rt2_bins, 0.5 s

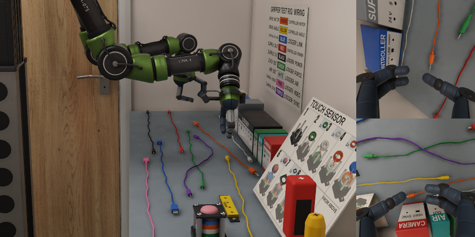R 574 -278 111, 0 0 -100, 12 99 0, 33, tips 0 -26 129, 12 25 130, -12 25 130. L 580 285 109, 49 6 -87, -86 -7 -50, 23, tips 0 21 129, 12 -19 131, -12 -19 131. Base. Camera 207 -1749 527, 14 96 -23, 99 -14 1

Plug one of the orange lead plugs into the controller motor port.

0 128 127 114 128 128 128 187 128 128 128 128 128 128 128 128 128 128 127 115 128 128 128 209 128 128 128 128 128 128 128 128 128 128 127 128
